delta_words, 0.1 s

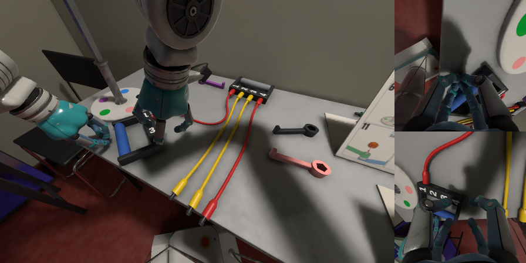R -74 208 203, -25 96 16, -4 15 -99, 46, tips 0 -30 123, 30 0 123, 0 30 123, -30 0 123. L -252 277 221, 25 94 21, -49 -6 87, 4, tips 0 9 123, 7 0 123, 0 -8 125, -4 0 120. Base. Head -8 48. Camera 297, 0 74 67, 100 0 0

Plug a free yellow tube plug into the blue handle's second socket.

R right 17 down 6 near 60 tipnear 7 ccw 7 tipright 6 open 1t500499500i500500500m500501500r500500500 L right 0 close 4t500496498i495500497m500510495r500500500 B500500500 E501500
